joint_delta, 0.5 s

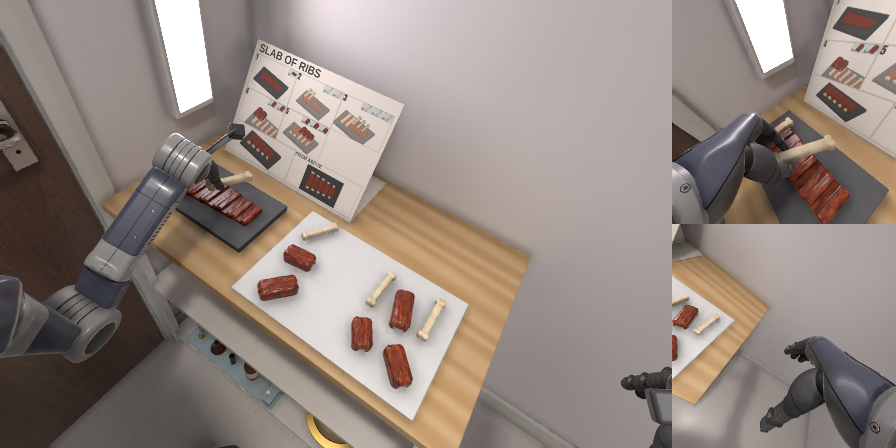R joints 76 71 -48 105 68 -99 12, 445 -390 262, 0 0 -100, 100 0 0, 96, tips 15 -12 123, 21 106 124, 4 106 125, -13 107 122, -28 104 102. L joints 37 28 -31 100 -14 -90 70, 541 373 93, 37 -8 -93, -30 -95 -3, 5, tips 15 -33 124, 15 -61 125, 7 -45 63, -10 -43 56, -22 -42 51. Torso joints 529. Base. Camera 155 -128 669, 59 29 -75, 56 -82 12

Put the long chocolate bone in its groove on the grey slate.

L491504527435409471625495t501492498i501508498m500500500r500500500l500500500 B500500500
